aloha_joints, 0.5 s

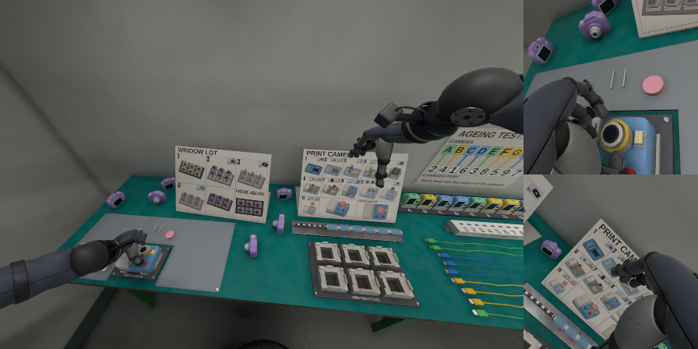R joints -4 119 20 126 95 -58 50, 451 -308 387, 0 0 -100, 100 0 0, 96, tips 15 -12 123, 21 106 124, 4 106 125, -13 107 122, -28 104 102. L joints 77 77 -112 115 26 -45 93, 470 370 55, 4 -11 -99, -95 -32 0, 26, tips 16 -18 107, 17 -74 108, 6 -44 65, -10 -41 58, -22 -42 52. Torso joints 741. Base. Camera 134 -9 657, 76 -8 -65, -11 -99 0
[1.336, 1.350, -1.961, 2.016, 0.451, -0.784, 1.631, 0.27, 0.016, -0.018, 0.107, 0.017, -0.074, 0.108, 0.006, -0.044, 0.065, -0.010, -0.041, 0.058, -0.022, -0.042, 0.052, -0.064, 2.075, 0.343, 2.198, 1.650, -1.011, 0.866, 1.00, 0.015, -0.012, 0.123, 0.021, 0.106, 0.124, 0.004, 0.106, 0.125, -0.013, 0.107, 0.122, -0.028, 0.104, 0.102, 0.741, 0.000, 0.000, 0.000]

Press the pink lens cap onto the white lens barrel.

[1.368, 1.371, -1.941, 2.044, 0.508, -0.812, 1.579, 0.22, 0.016, -0.021, 0.106, 0.016, -0.073, 0.107, 0.006, -0.044, 0.074, -0.010, -0.040, 0.066, -0.021, -0.039, 0.059, -0.064, 2.075, 0.343, 2.199, 1.651, -1.011, 0.867, 1.00, 0.015, -0.012, 0.123, 0.021, 0.106, 0.124, 0.004, 0.106, 0.125, -0.013, 0.107, 0.122, -0.028, 0.104, 0.102, 0.741, 0.000, 0.000, 0.000]
